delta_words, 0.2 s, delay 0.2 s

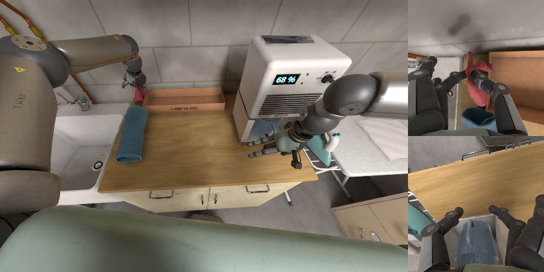R 283 472 265, 1 99 14, -100 0 6, 48, tips 0 -34 145, 23 102 129, 0 32 147, -23 103 129. L -378 467 697, -33 82 47, 93 36 4, 0, tips 0 -2 143, 23 -78 145, 0 -20 145, -23 -78 145. Base. Head 6 54. Camera 596, 0 81 59, 100 0 0

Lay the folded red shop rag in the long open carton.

R right 1 open 1t500499500i500500500m500501500r500500500 L right 40 down 37 away 12 tipaway 1 cw 1 tipleft 4t500495497i500500500m500510497r500501500 B500500500
